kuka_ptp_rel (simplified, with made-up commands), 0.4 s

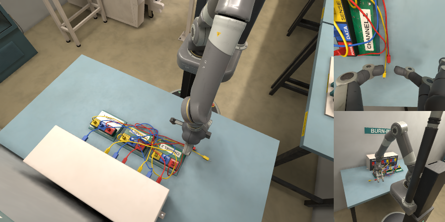R joints -33 24 -21 124 -144 -40 6, 483 135 69, 0 10 -99, -100 6 0, 22, tips 0 -24 158, 30 125 157, 0 22 160, -30 125 157. Torso joints 773. Base. Camera 778 135 839, -44 -20 -87, -43 90 1

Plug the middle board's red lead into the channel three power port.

PTP_REL {A1 12.60, A2 2.84, A3 7.73, A4 -1.07, A5 12.70, A6 -3.84, A7 -17.70}
SET_torso({t1 0.9})
